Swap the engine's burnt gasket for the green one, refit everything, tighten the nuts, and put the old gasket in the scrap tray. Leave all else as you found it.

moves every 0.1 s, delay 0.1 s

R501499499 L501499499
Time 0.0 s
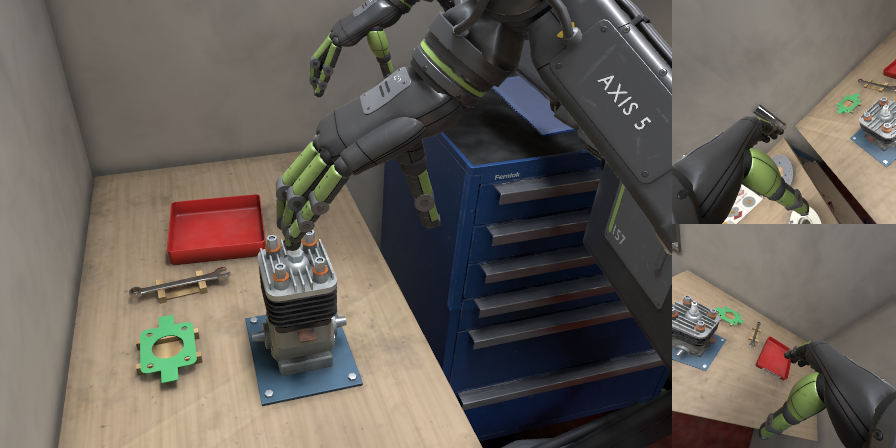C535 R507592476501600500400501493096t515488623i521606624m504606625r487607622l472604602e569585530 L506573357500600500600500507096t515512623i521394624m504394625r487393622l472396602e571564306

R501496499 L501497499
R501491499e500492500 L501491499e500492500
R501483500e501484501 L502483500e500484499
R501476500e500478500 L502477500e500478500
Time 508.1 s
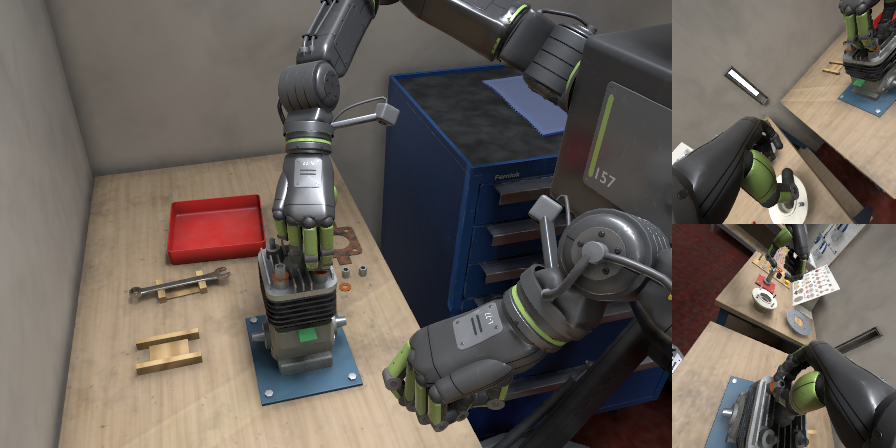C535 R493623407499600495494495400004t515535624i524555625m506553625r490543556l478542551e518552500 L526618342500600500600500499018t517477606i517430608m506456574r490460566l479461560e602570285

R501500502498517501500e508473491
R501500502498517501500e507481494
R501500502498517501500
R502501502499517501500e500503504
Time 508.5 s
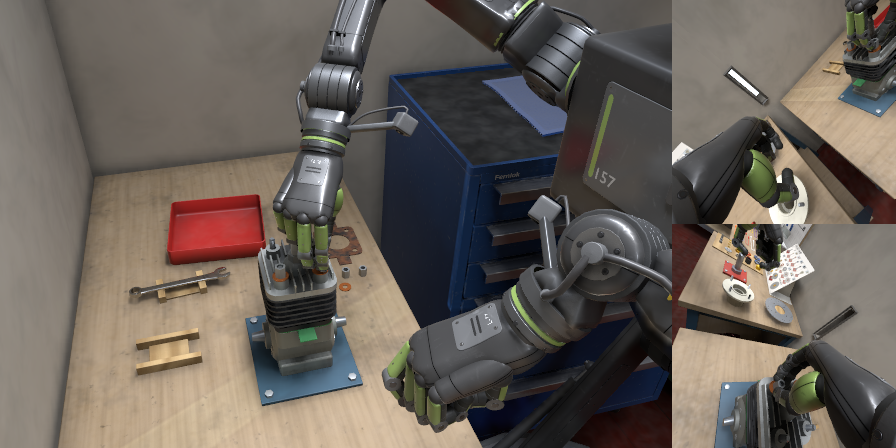C535 R493623407497600492472491405004t515535623i524556625m507553625r490543556l478542551e522543499 L526618342500600500600500499018t517477606i517430608m506456574r490460566l479461560e602570285

R502501502498517501500
R502501502498517501500e495523511
R501500501498518501500e494524510
R501500501498518501500e493523505
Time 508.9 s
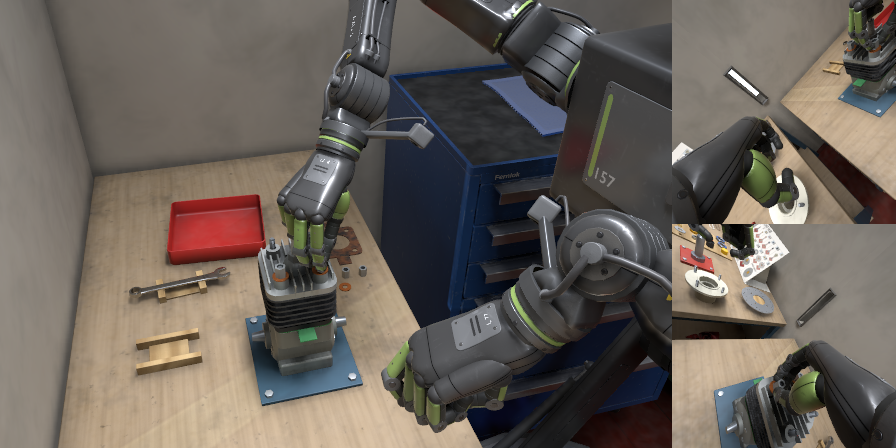C535 R494624407493599490447488416004t515536623i524555625m507553625r490543556l478542551e522548502 L526618342500600500600500499018t517477606i517430608m506456574r490460566l479461560e602570285

R502500502498520501500e492520500
R502501501498530502500
R502501501498541504500
R502500500498548505500
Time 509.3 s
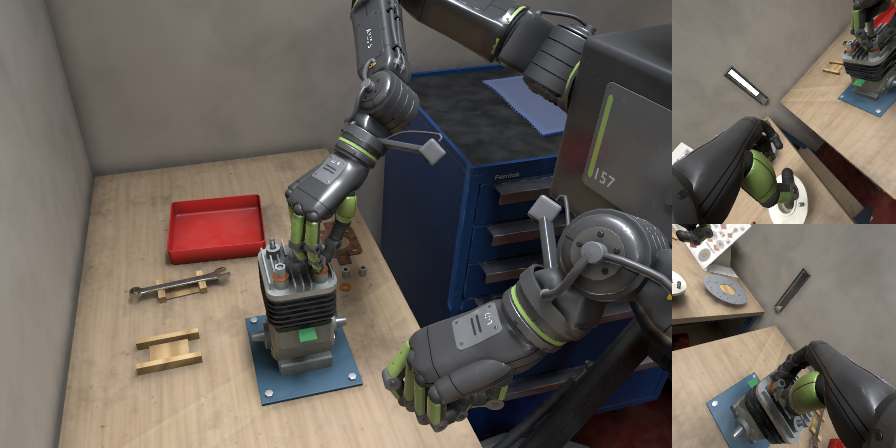C535 R494624407488599490422485440004t515536623i524556625m507553625r490543556l478542551e517555501 L526618342500600500600500499018t517477606i517430608m506456574r490460566l479461560e602570285

R501500499499552505500e474496428
R501500499500555504500e482493419
R501500499501555502500e493490422
R500500499501555500500e503484431
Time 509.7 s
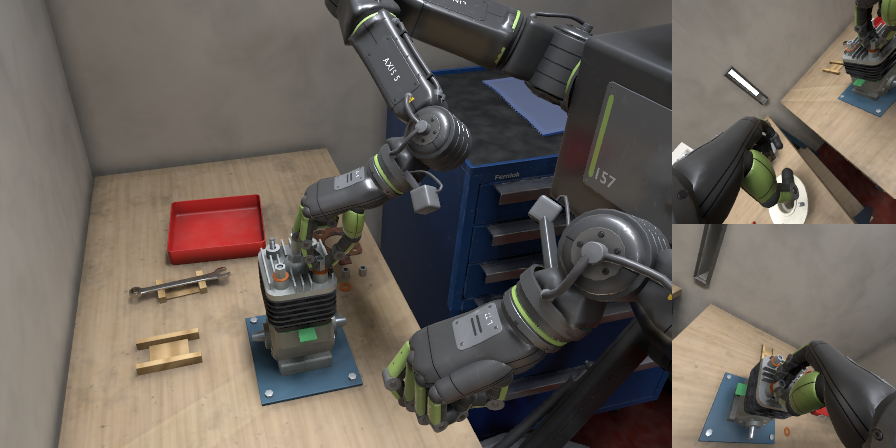C535 R494624407479598501403479511004t514535623i524555625m507553625r490543556l478542551e508554472 L526618342500600500600500499018t517477606i517430608m506456574r490460566l479461560e602570285

R500500500500555499500t501512497e511481439
R500500501499555499500e509492454
R499500501497555498500
R499500501496547497500e498513484
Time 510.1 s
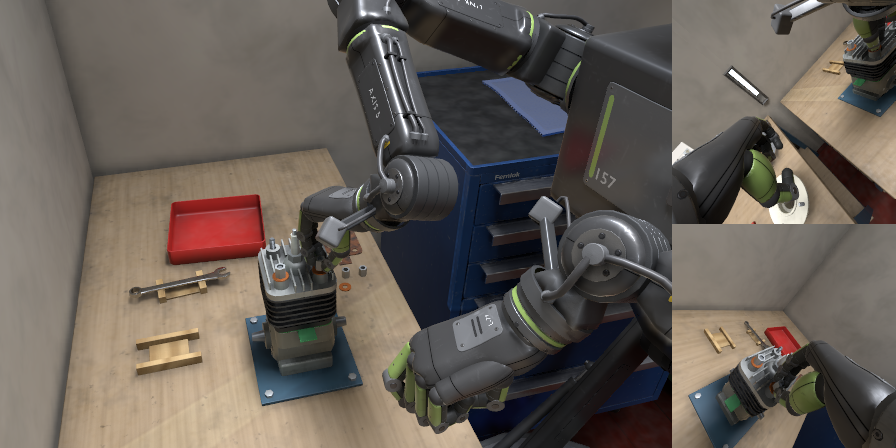C535 R494625407487598515443480580004t514535624i524555625m507553625r490543556l478542551e511548447 L526618342500600500600500499018t517477606i517430608m506456574r490460566l479461560e602570285

R500500502497535498500e502503488
R500500502498521500500
R501500501499508500500t503512496
hold
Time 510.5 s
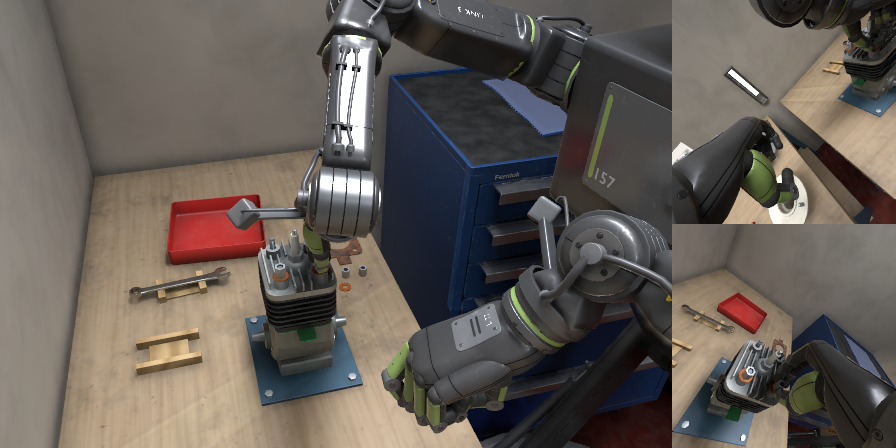C535 R494625407498599514492485599004t514535624i524555625m507553625r490543556l478542551e511551442 L526618342500600500600500499018t517477606i517430608m506456574r490460566l479461560e602570285

hold
R500500501t501508498i499495499m499495498
R500500501500499500500t500502500i500499500m500499500
R500500501500498500500t500498500i500501500m500502500
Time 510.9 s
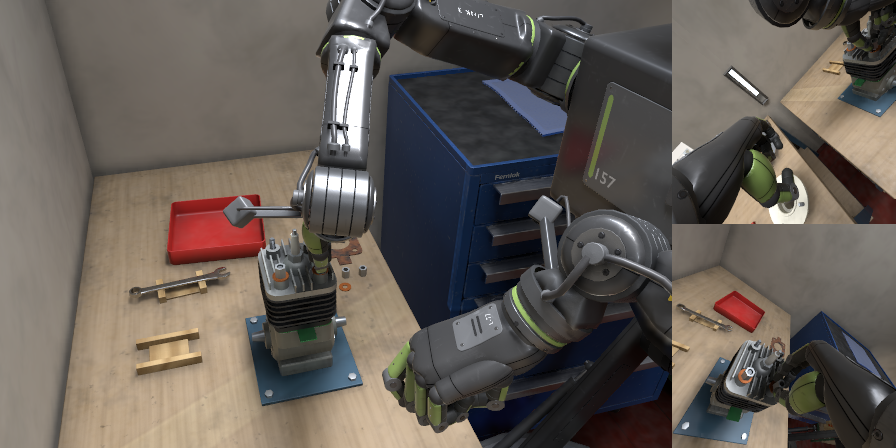C535 R494625407498599514493486599004t515535624i524555625m507553625r490543556l478542551e511551442 L526618342500600500600500499018t517477606i517430608m506456574r490460566l479461560e602570285

R500500501500496500500t500496500i500504500m501504500
R500500501501487500500t500496500i500504500m500505500e503493498
R501499501502476500500
R502499501503463501500t500501500
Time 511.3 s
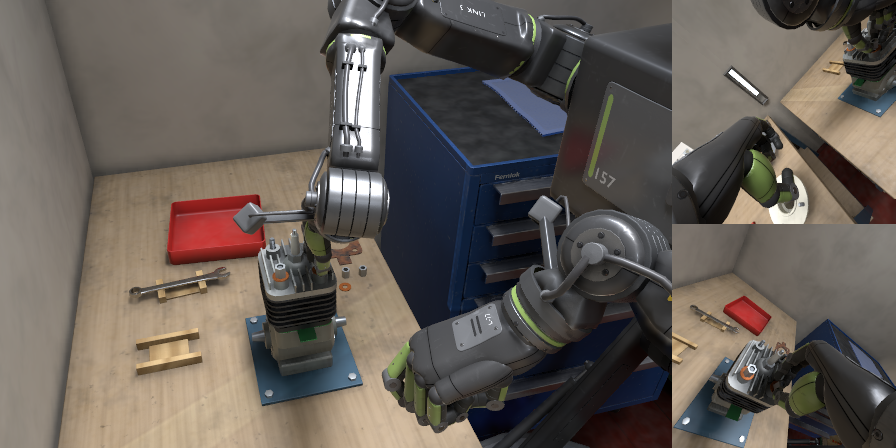C535 R494625407496599515479484596012t515531624i524559626m507558625r490543556l478542551e511549442 L526618342500600500600500499018t517477606i517430608m506456574r490460566l479461560e602570285

R503499502503452502500t500501500
R503498503503447502500i500502500m500504500r500498502l500499501e505480522
R502499503502447502500r500497503l500500503
R502500503500447500500m500503500e498496550
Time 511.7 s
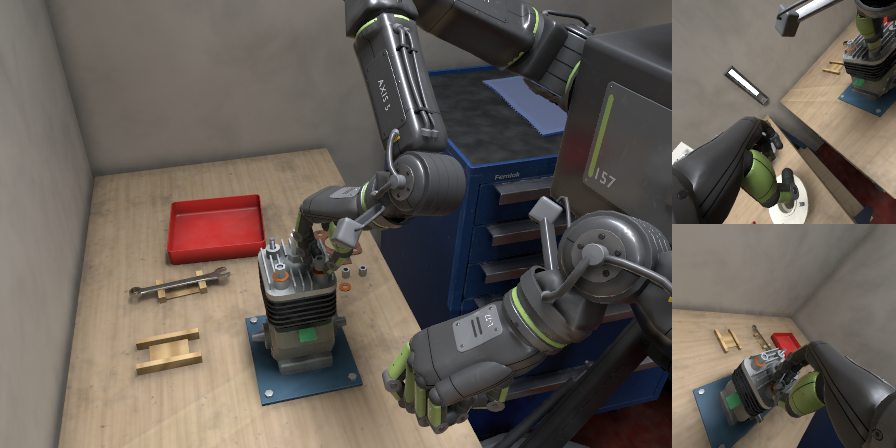C535 R494625407482598512421479557014t515531624i524561626m506561625r490541557l478542552e513542448 L526618342500600500600500499018t517477606i517430608m506456574r490460566l479461560e602570284

R501499503499447498500r500500504l501499503e493513571
R499498504499447498500l501498502
R499499504500447497500i499501500r500501503l500499502
R500499503501448496500r500500503
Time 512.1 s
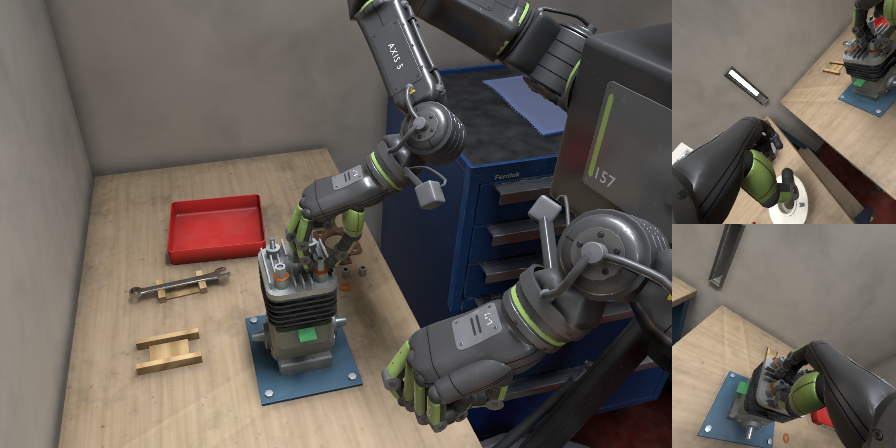C535 R494625407481598496404481481015t515532624i524562626m506562625r490541561l478540555e512544475 L526618342500600500600500499018t517477606i517430608m506456574r490460566l479461560e602570285

R499499502502451495500l500500502e523505555
R499498501502462496500r500500502
R498497499501475498500t500499501r500500502
R498498499501482498500r500500502l501500501
